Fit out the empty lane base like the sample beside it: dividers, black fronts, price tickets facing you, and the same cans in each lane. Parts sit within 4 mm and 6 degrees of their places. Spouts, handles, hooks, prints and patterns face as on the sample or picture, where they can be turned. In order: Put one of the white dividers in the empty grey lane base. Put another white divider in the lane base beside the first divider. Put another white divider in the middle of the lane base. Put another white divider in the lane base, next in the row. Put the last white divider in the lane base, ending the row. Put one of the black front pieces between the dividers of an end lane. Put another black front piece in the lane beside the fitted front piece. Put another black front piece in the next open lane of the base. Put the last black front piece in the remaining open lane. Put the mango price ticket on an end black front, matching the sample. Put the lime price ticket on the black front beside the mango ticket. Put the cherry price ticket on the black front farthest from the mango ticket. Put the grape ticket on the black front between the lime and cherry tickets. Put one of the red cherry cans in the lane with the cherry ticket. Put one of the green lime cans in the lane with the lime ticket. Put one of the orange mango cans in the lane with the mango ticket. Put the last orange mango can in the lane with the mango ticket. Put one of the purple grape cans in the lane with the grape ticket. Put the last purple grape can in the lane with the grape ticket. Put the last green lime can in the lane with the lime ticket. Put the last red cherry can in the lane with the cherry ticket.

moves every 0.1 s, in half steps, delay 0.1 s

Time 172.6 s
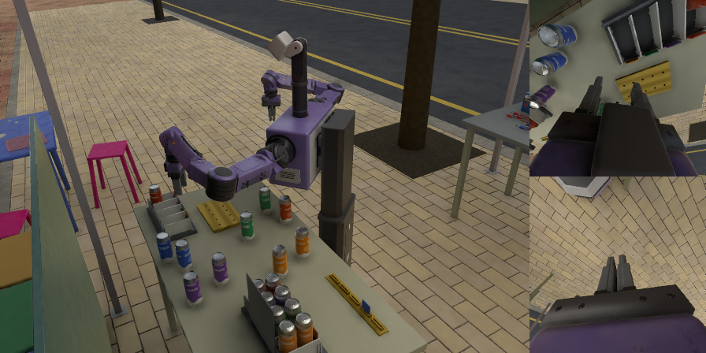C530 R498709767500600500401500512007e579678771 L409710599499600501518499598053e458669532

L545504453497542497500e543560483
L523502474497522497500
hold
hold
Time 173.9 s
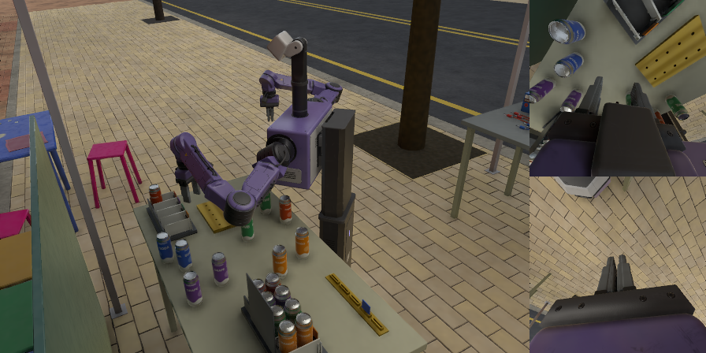C530 R495709766500600500400500510007e576678772 L420710587500600500544500590053e469684526

R499500498 L499500498 B497500537
B497500543
R497500499 L501500497 B497500550
B497500555
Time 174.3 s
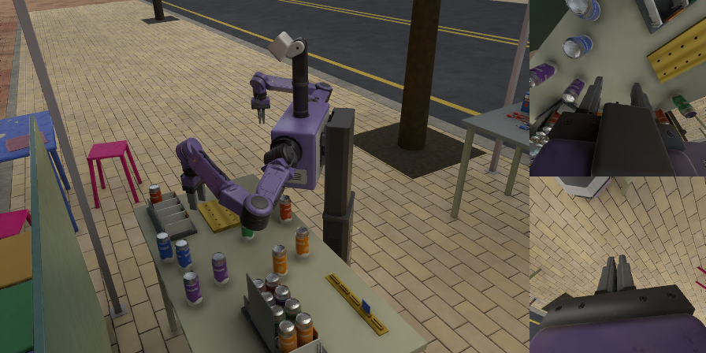C530 R483709760500600500400500498007e564678775 L428710573500600500534500594053e483684519

B496500562
B496500567
B496500572
B495500575
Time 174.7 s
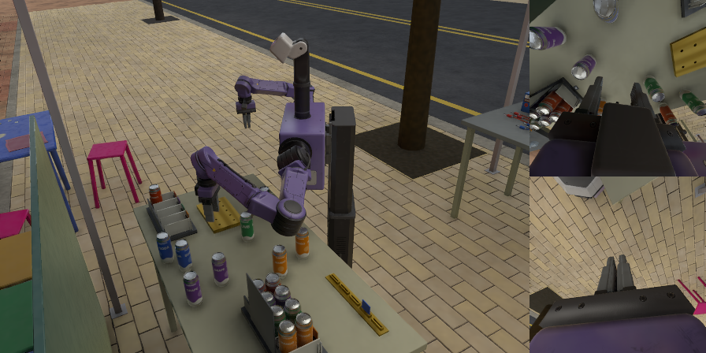C530 R466709749500600500402500483007e542678777 L442710556500600500519500598053e507684511

B495499580
L502500499 B495499582
B495499585
R499500498 B495499587
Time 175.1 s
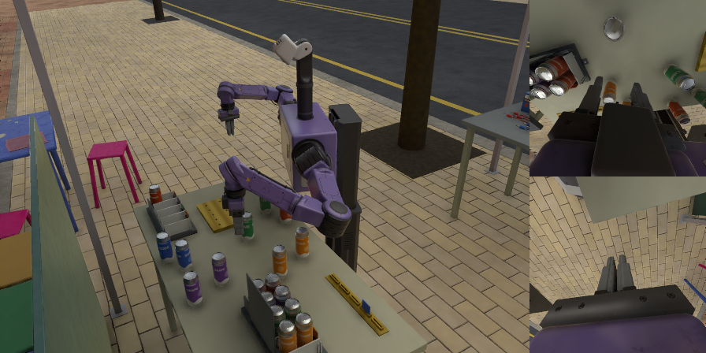C530 R444709726500600501409500458007e514678774 L470710533500600500493500600053e540684507

B495499587
B495499587
B495499587
B495499587
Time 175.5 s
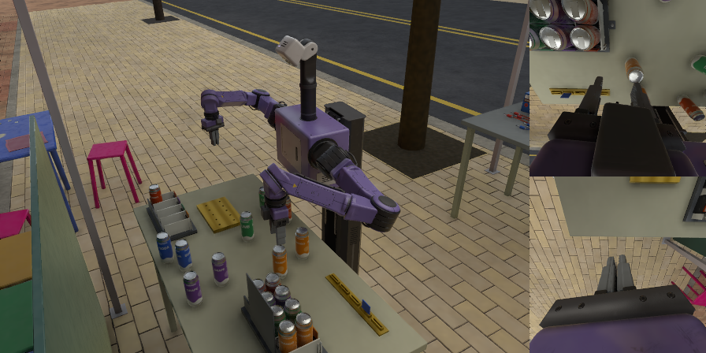C530 R428709699500600501423500437007e484678763 L502710519500600500468500595053e576685511

B495499585
B495499582
B496499578
B496499575
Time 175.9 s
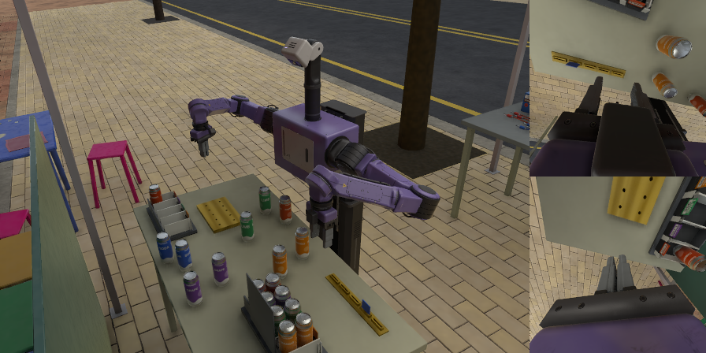C530 R420709670500600501440500420007e459678745 L536710513500600500446500584053e610685523

B496499571
B496499567
R501498502 B497499560
B497499555
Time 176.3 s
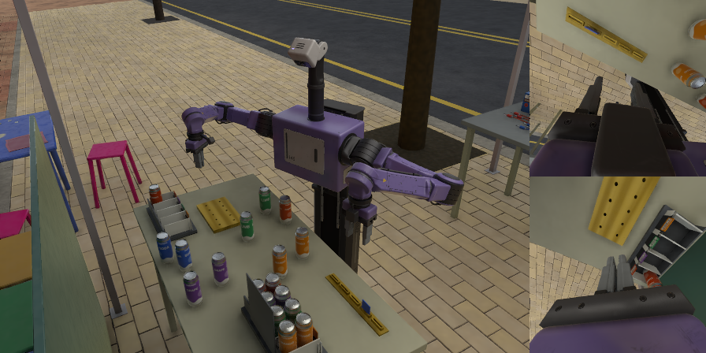C530 R419709645500600501458500409007e441678726 L564710515500600500430500572053e635685540

R499500503 B498499549
B498499542
L497500499 B498499535
B498499528
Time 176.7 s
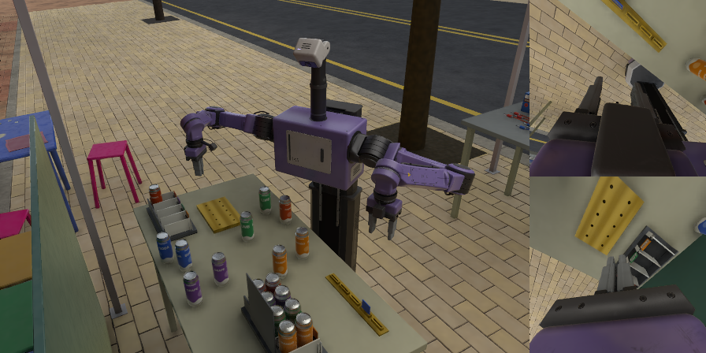C530 R421709629500600501470500405007e432678710 L582710519500600500421500562053e650685554

B499499520
R499500503 B500499512
L497500499
hold
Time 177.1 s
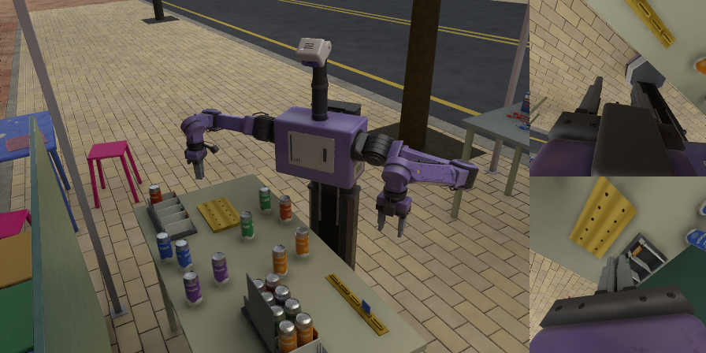C530 R422709623500600500475500403007e428678704 L588710521500600500418500558053e656684561

hold
hold
R502500499500500500540 B500500500
R511504491500500500540
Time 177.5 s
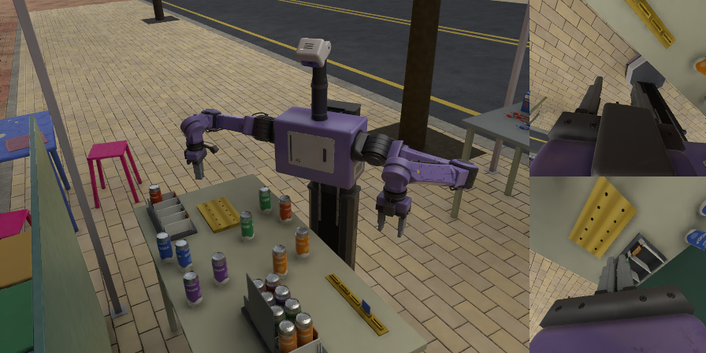C530 R422709623500600500475500403007e428678703 L588710521500600500418500558053e656684561

R522512477500502500540
R547522454500504500526
R574534431500506500500
R602540411500508500500
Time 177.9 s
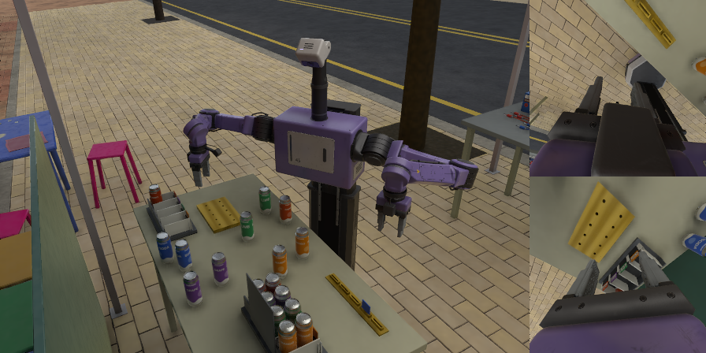C530 R425711620500600501474500403072e427677701 L588710521500600500418500558053e656684561

R622546401499510498500
R635548397497510499500
R642548402497512499500e469466349
R636546414497510499500e480478351
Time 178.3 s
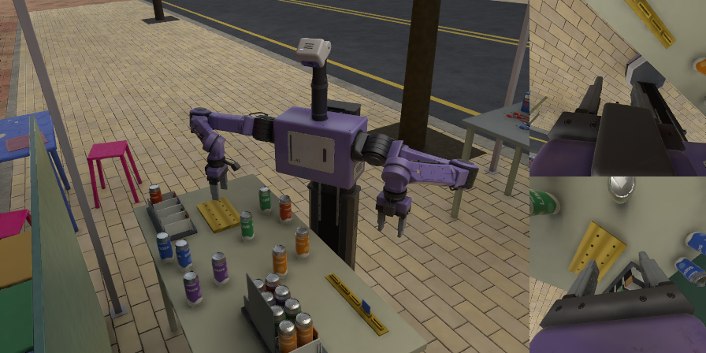C530 R446719602499600501468501405072e420669684 L588710521500600500418500558053e656684561

R625544427497508497500
R597536447498506496500
R567524465
R536512482
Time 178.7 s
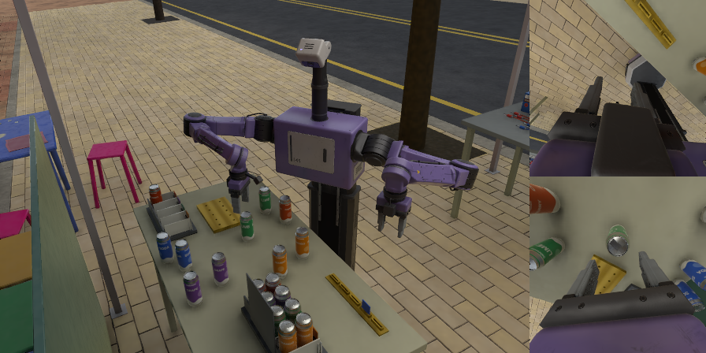C530 R466726590499600501464501407072e417666660 L588710520500600500418500558053e656684561

R515506493497502499500
R504502498
hold
hold
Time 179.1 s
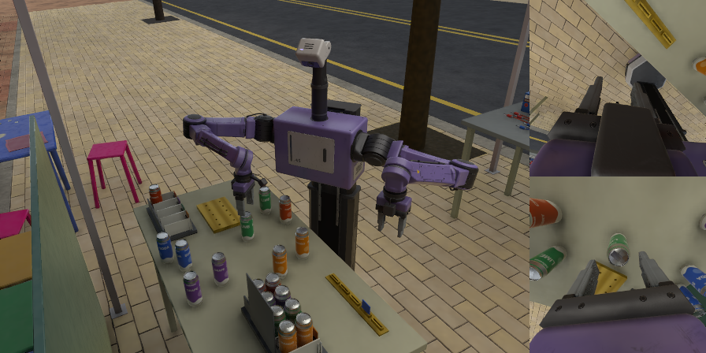C530 R469727589500600500463500407072e418666655 L588710521500600500418500558053e656684561

hold
R497510499
R494522501
R494542501500502500500
R496556502
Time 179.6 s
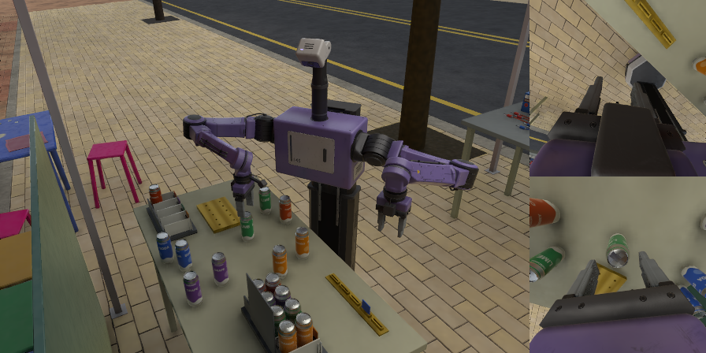C530 R468729589500600500463500407072e418667655 L588710521500600500418500558053e656684561

R498562501
R500556500
R500538500
hold
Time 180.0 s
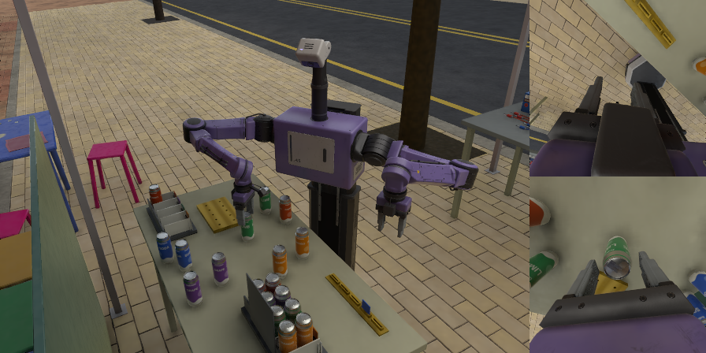C530 R468739589500600500462500407072e417670655 L588710521500600500418500558053e656684561

hold
R500500500500500500492
hold
R500500500500500500492
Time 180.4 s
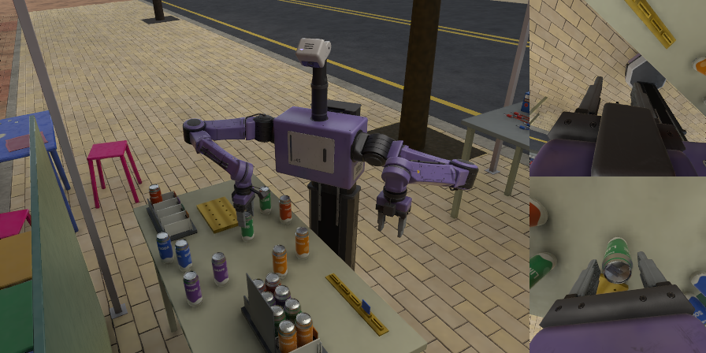C530 R468741589500600500462500408064e417671654 L588710521500600500418500558053e656684561

R500500500500500500492
R500500500500500500492
R500500500500500500492
R500498500500500500492
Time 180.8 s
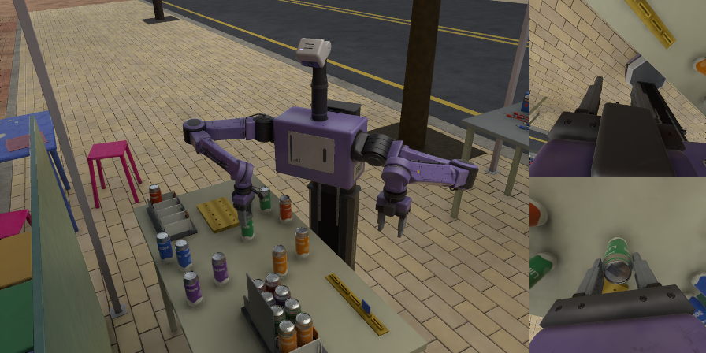C530 R468741589500600500462500408049e417671654 L588710521500600500418500558053e656684561

hold
hold
R500500500500500500492
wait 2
R500486500
R500468500
R496436502
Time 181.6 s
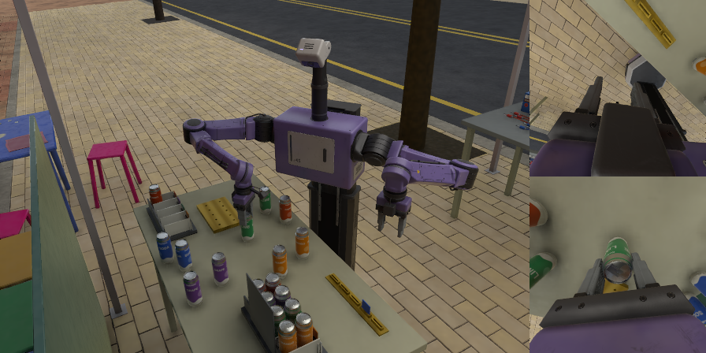C530 R468740589500600500462500408049e417671654 L588710521500600500418500558053e656684561

R489408505
R467392510500498500500e499468542
R442394518500496500500
R406420530500494500500
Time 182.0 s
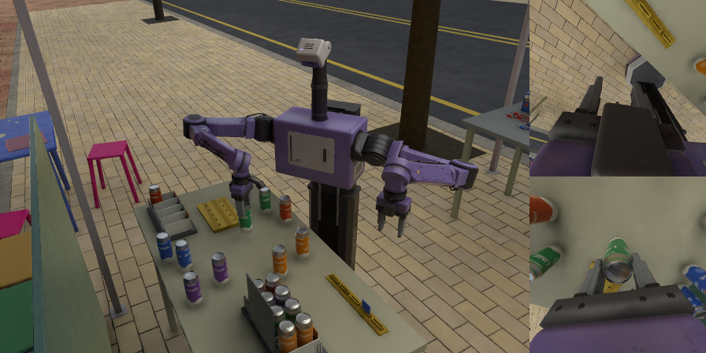C530 R466727589500600500462500407049e417666658 L588710521500600500418500558053e656684561

R378448540500492500500
R354474547500492500500
R342488550500492500500
R339498552503492501500
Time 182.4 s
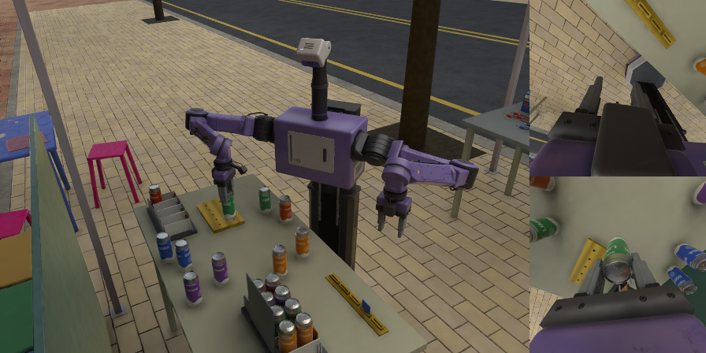C530 R448716595500600499466499406049e418666674 L588710521500600500418500558053e656684561

R337500552503490501500
R337502552501490502500
R335504553501490502500
R335506553501490502500
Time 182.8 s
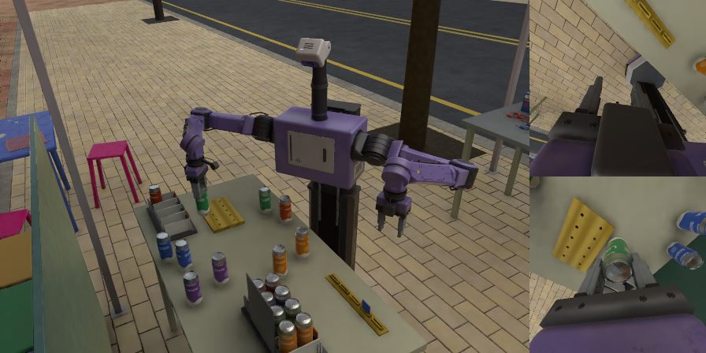C530 R421716603501600500471500404049e421670687 L588710521500600500418500558053e656684561

R337504552501490502500
R347504550501492502500
R362504545501492502500
R391504536
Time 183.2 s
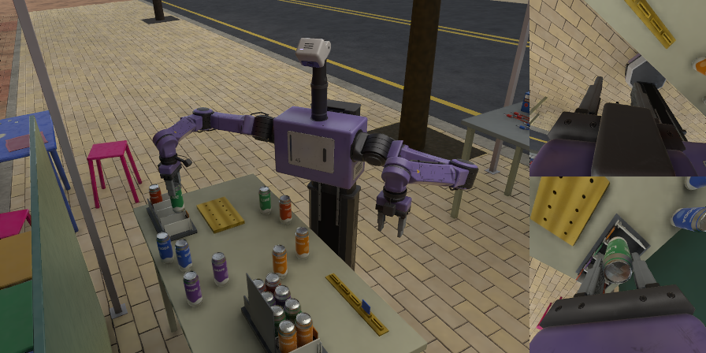C530 R395717612501600499477500403049e422672691 L588710521500600500418500558053e656684561

R422504527502496504500
R455504516
hold
hold
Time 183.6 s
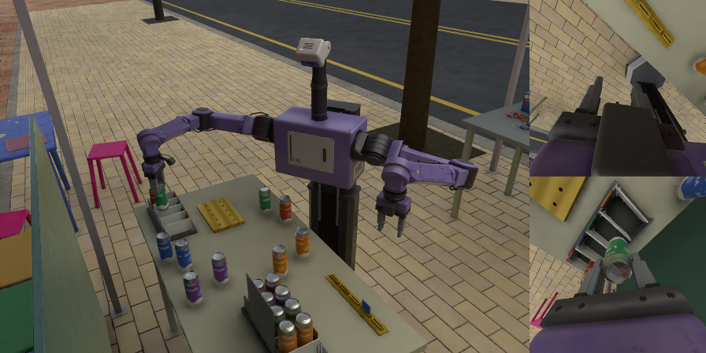C530 R379717617500600500479500402049e421671689 L588710521500600500418500558053e656684561

R498500501500500500500
hold
hold
hold
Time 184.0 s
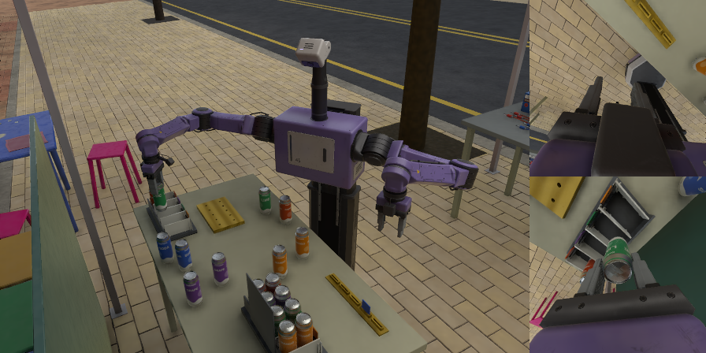C530 R379718617500600500479500402049e421671689 L588710521500600500418500558053e656684561

R504504498500496500500
R507512497500494500500
R505534498
R504558500
R501578502
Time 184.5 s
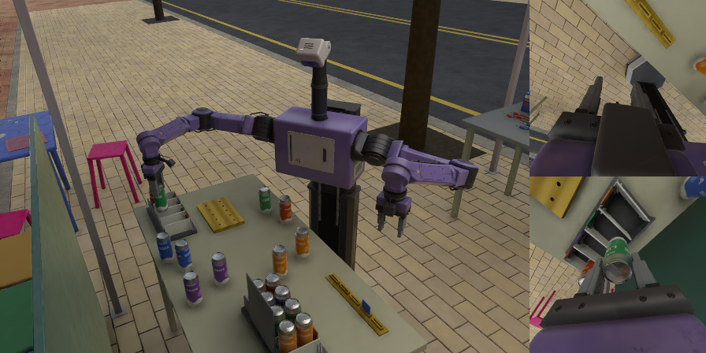C530 R379720617500600500482500402049e421672689 L588710521500600500418500558053e656684561

R501584502
R501572502
R502550499
R502526499
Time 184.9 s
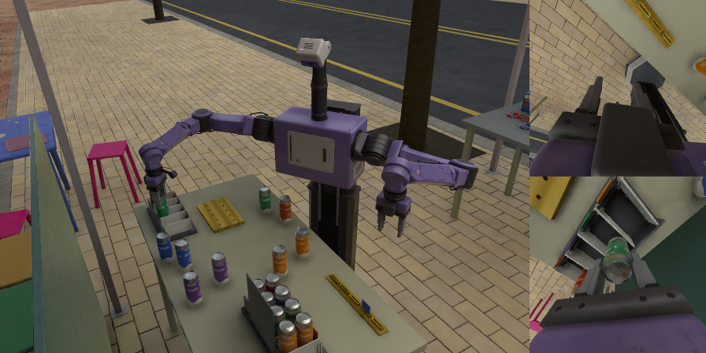C530 R379733617500600500482500402049e421673690 L588710521500600500418500558053e656684561

hold
hold
R500502500
hold
